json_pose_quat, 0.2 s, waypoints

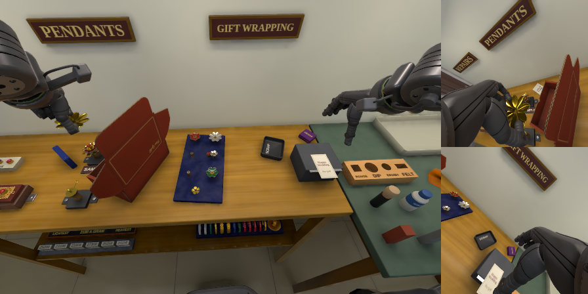R 434 -313 257, 0 0 -100, 100 0 0, 81, tips 13 -10 103, 18 89 104, 3 90 105, -11 90 102, -24 88 86. L 457 270 293, 1 0 -100, -85 -52 0, 26, tips 13 -14 90, 13 -68 91, 5 -37 58, -8 -34 51, -18 -33 47. Base. Camera 130 -8 564, 65 -6 -76, -9 -100 0
{"right": {"position": [0.434, -0.313, 0.257], "rotation": [0.002, -0.707, -0.707, -0.001], "gripper": 0.081, "thumb": [0.013, -0.010, 0.103], "index": [0.018, 0.089, 0.104], "middle": [0.003, 0.090, 0.105], "ring": [-0.011, 0.090, 0.102], "little": [-0.024, 0.088, 0.086]}, "left": {"position": [0.457, 0.270, 0.293], "rotation": [0.000, -0.872, 0.490, -0.003], "gripper": 0.026, "thumb": [0.013, -0.014, 0.090], "index": [0.013, -0.068, 0.091], "middle": [0.005, -0.037, 0.058], "ring": [-0.008, -0.034, 0.051], "little": [-0.018, -0.033, 0.047]}, "base": [0.000, 0.000, 0.000]}

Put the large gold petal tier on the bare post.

{"right": {"position": [0.435, -0.312, 0.257], "rotation": [0.001, -0.707, -0.707, 0.000]}, "left": {"position": [0.442, 0.352, 0.199], "rotation": [0.000, -0.844, 0.537, -0.001], "gripper": 0.023, "thumb": [0.013, -0.016, 0.090], "index": [0.013, -0.067, 0.091], "ring": [-0.008, -0.035, 0.051]}}
